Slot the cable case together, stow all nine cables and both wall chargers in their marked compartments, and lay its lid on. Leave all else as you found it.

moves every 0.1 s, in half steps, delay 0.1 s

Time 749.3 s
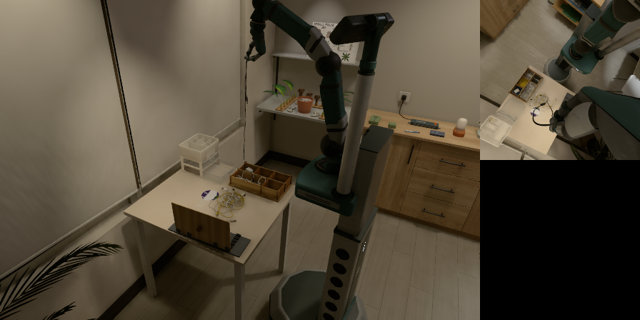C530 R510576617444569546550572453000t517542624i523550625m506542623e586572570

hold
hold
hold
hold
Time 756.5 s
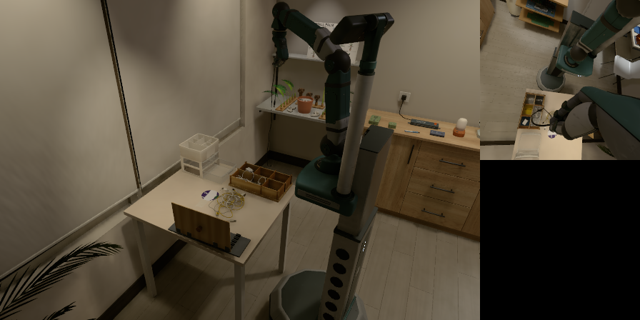C530 R544590643473578556533563429000t517542624i523550625m506542623e595571570

hold
hold
hold
R501508494
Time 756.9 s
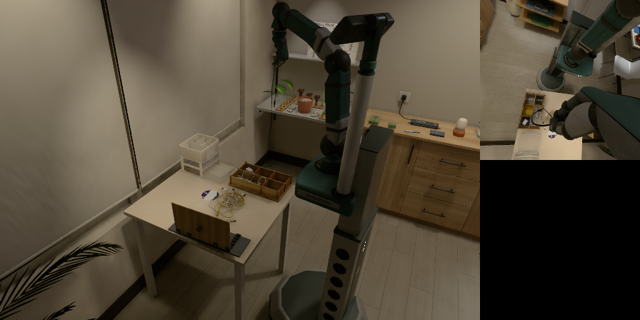C530 R544590643473578556533563429000t517542624i523550625m506542623e595571570

R504518489500498500500
R505524484
R505522484500498500500
R502522485500498500500
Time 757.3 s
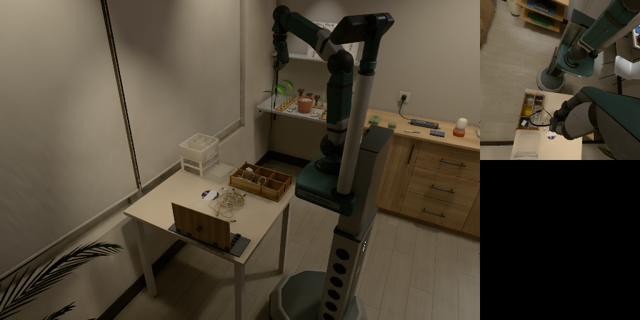C530 R545593641472578556534563430000t517542624i523550625m506542623e597570567

R501524487
R504524486500498500500
R505522484
R505522484500496500500
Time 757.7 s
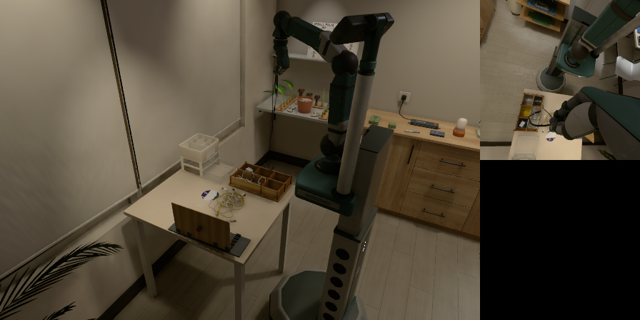C530 R545599638471578556534563430000t517542624i523550625m506542623e601570562

R502522485
R502524485
R502524485500498500500
R504524486
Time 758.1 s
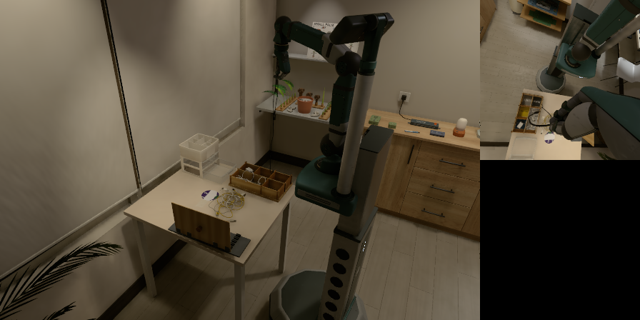C530 R545603635470578556535563431000t517542624i523550625m506542623e603570560

R504522486500498500500
R503514490
R500512496498498499500
R498528499
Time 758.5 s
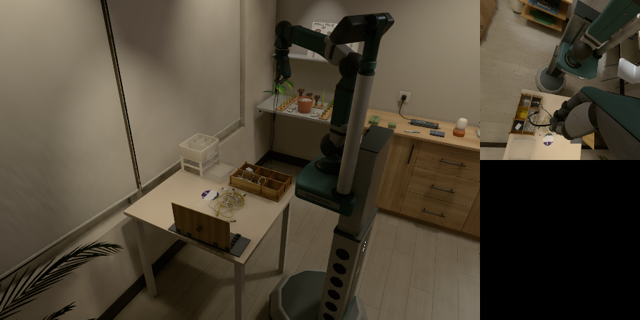C530 R546607632470578555537563431000t517542624i523550625m506542623e605570557

R500550500498498499500
R501562498497500498500
R501566498
R499566502497502498500
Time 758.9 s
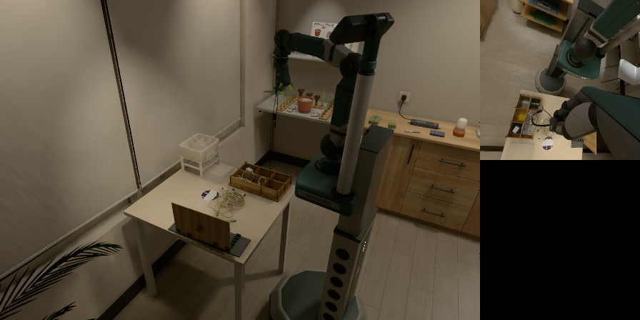C530 R546617632470579554538561431000t517542624i523550625m506542623e606570556

R502564504498508499500
R508560509498532499500
R515558514498560499500
R520554521498582499500
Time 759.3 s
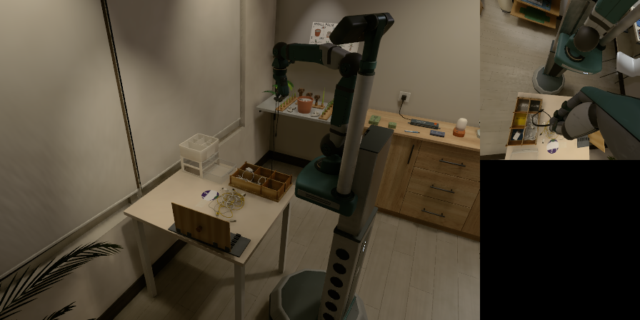C530 R547630634479580557527560425000t517542624i523550625m506542623e605570557

R522552526500594500500
R521550528500598500500
R521550531500598500500
R521552531500598500500
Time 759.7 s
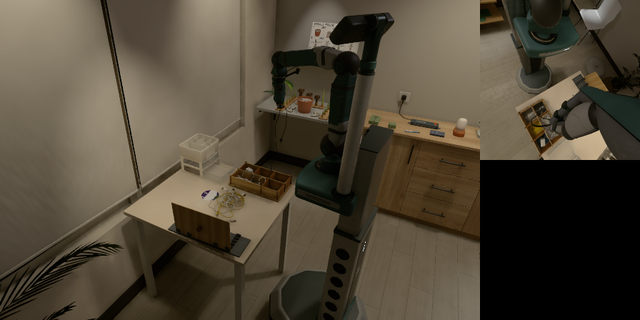C530 R554643640524580555469560426000t517542624i523550625m506542623e600570564

R518554529500592500500
R504556521502564501500
R487558511502532501500
R476558502
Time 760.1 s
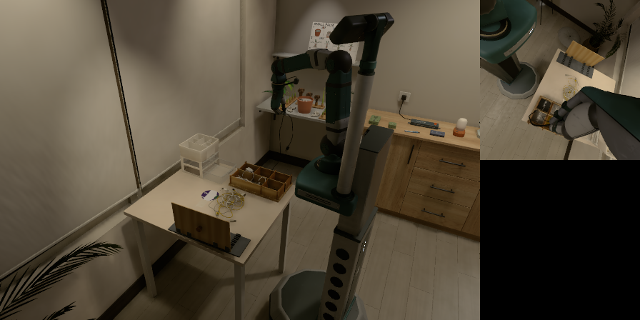C530 R556653644546580539439560448000t517542624i523550625m506542623e596571570

R471558497500498500500
R471558497500492500500
R471558497500492500500
R475560499
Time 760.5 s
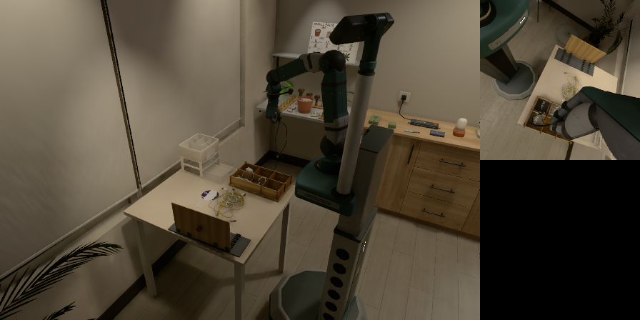C530 R551665644546580539440560447000t517542624i523550625m506542623e592572575

R483562502502504501500
R492562507502514501500
R499562509500520500500
R505564512500524500500
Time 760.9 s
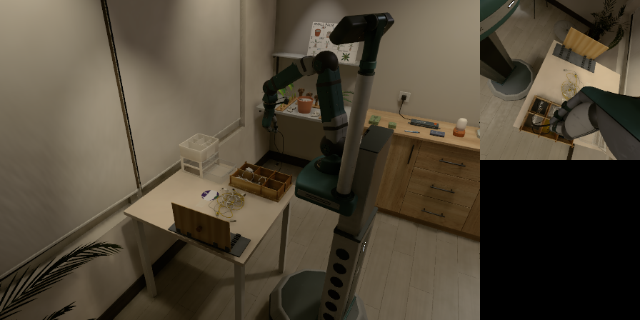C530 R548678644548580537437560451000t517542624i523550625m506542623e586574581

R505566512500526500500
R505566512502526501500
R506560510502524501500
R503538506
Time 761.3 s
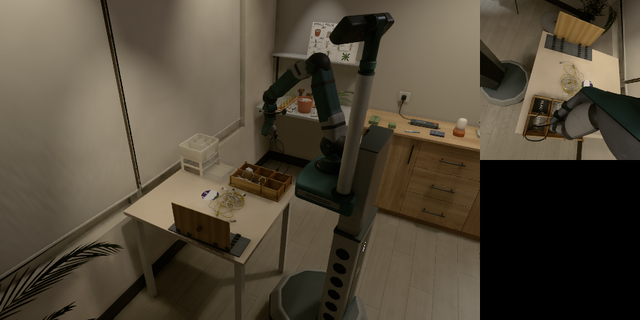C530 R549693647554580526428560465000t517542624i523550625m506542623e580578591

hold
R500500500500500500500
hold
hold
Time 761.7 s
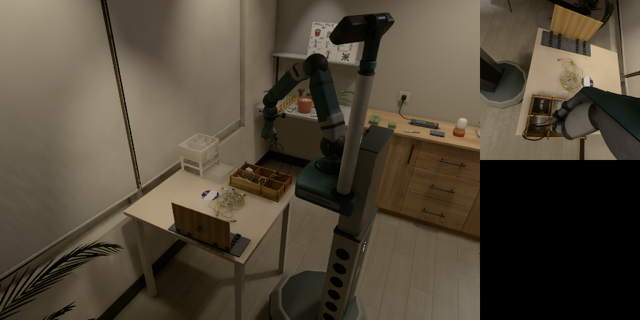C530 R549695647555580525428560466000t517542624i523550625m506542623e580579592

hold
hold
hold
hold
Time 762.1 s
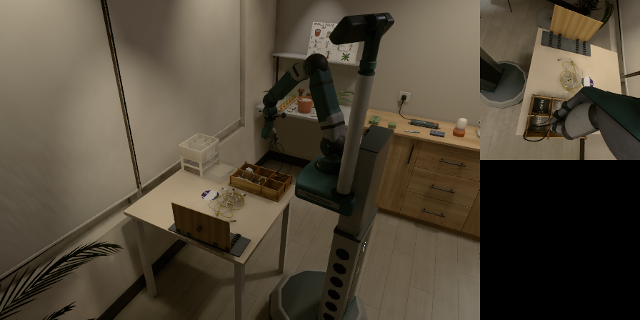C530 R549694647555580525428560466000t517542624i523550625m506542623e580579592

hold
hold
hold
hold
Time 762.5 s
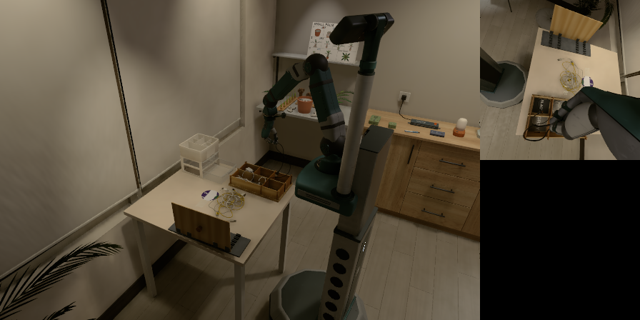C530 R549694647555580525428560466000t517542624i523550625m506542623e580579592

hold
hold
R495526497500502500500
R490550494500504500500
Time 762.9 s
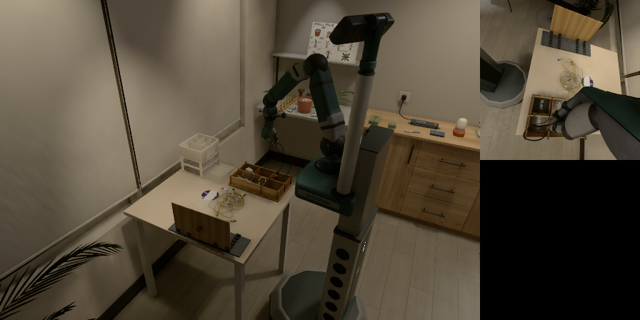C530 R549695647555580525428560466000t517542624i523550625m506542623e580579592

R488564493500504500500
R488564493502506501500
R488564493502512501500
R486562496500522500500
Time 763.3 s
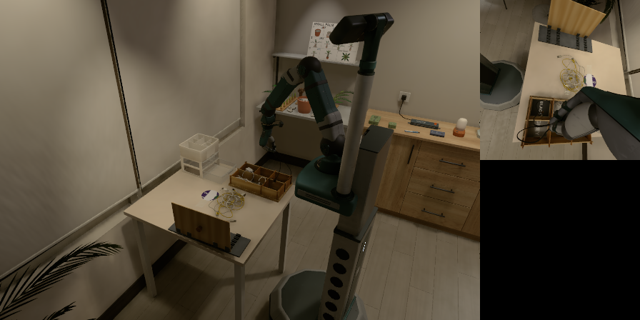C530 R547708645556580523426560469000t517542624i523550625m506542623e574583597

R486558504500550500500
R487552511500578500500
R489544515502594501500
R491540516502598501500
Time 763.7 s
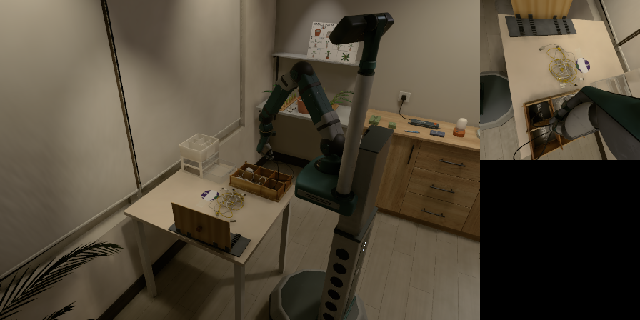C530 R544719645561580498420561501000t517542624i523550625m506542623e569590605

R494536515502598501500
R494534515502598501500
R495528516500600500500
R496522514500600500500
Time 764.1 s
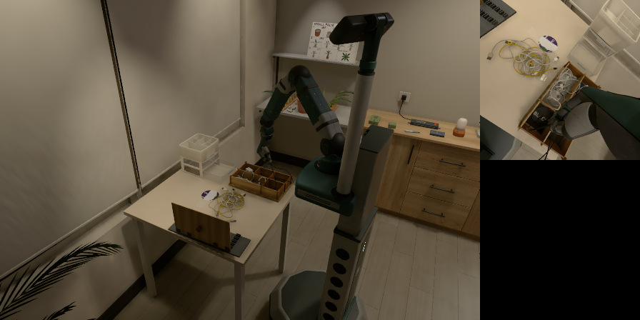C530 R542727647542580456445561558000t517542624i523550625m506542623e567597613

R498518515502598501500
R499516513502598501500
R500512512500598500500
R498512511500598500500
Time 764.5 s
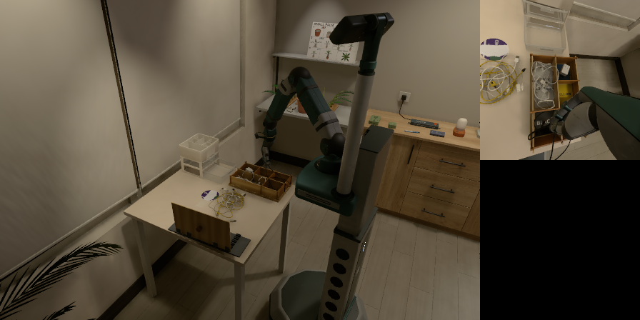C530 R540731650503580440496560580000t517542624i523550625m506542623e569598616

R498512511502598501500
R498512508502600501500
R499512506500600500500
R497514505500598500500
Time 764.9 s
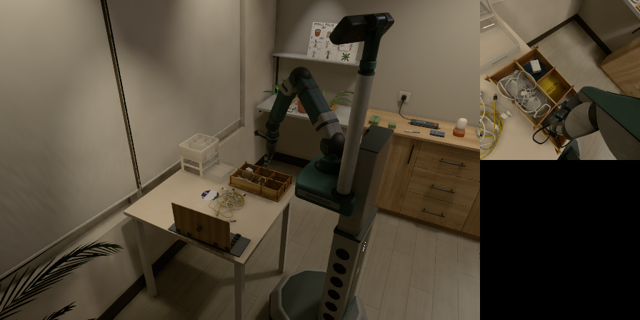C530 R538733652463580452549560563000t517542624i523550625m506542623e569598617

R495514504500598500500
R494514503500598500500
R492514502500600500500
R493516500498598499500
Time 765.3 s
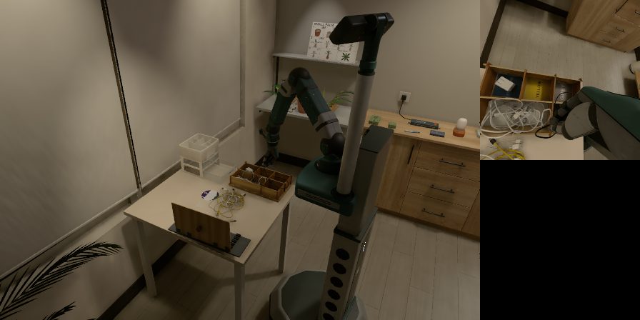C530 R536736654441580487578560517000t517542624i523550625m506542623e567599616

R498522496498596496500
R503528490494588494500
R518536481490564490500
R529540473486542487500
